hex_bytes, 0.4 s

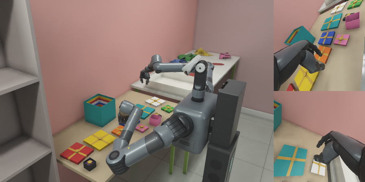R 67 706 1709, 0 100 0, -59 0 80, 15, tips 17 24 123, 25 68 124, 6 44 74, -13 40 66. L -67 844 1300, 0 100 0, 27 0 -96, 16, tips 17 -24 124, 26 -69 125, 6 -44 75, -13 -41 66. Base. Camera 1698, 0 42 91, 100 -1 0

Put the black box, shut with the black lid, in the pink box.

800800800800800800D60800800800800800800800800800800800800BB052680E7F17FD81AD42800800800800800800800800800800800800800800800
